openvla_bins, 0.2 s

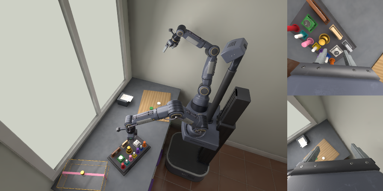R 225 -424 1383, -30 38 87, 77 -44 46, 105. L -92 334 1162, 0 71 70, -2 -70 71, 54. Base. Camera 1169, 0 -72 -70

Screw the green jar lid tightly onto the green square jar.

128 128 128 128 128 128 243 143 101 152 128 112 113 126 128 128 128
